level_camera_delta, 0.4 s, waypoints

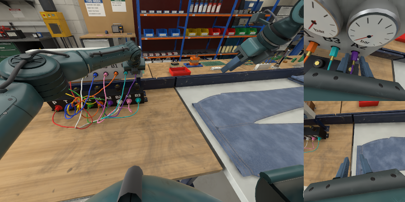R 305 154 394, -20 85 49, 92 -1 39, 32. L -101 258 595, -10 74 67, 99 -1 16, 32. Base. Camera 455, 0 63 78, 100 0 0

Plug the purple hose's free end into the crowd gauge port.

R500500500 L501492495500500500500 B500500500
